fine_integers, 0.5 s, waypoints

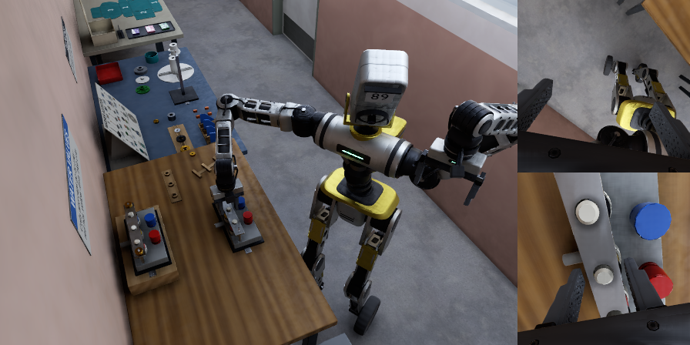R 356 -345 954, 0 0 -100, -85 52 0, 46. L 273 296 1380, 0 0 -100, 0 -100 0, 110. Base. Camera 1062 353 2097, -56 -44 -70, -59 80 -3
35579,-34495,95401,-15394,27355,-33,4569,27346,29613,138023,31410,11,5,11000,0,0,0

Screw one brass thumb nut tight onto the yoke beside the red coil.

34121,-37257,97835,-15398,27352,-32,4352,27424,29552,138021,31406,3,10,11000,-8,0,-8
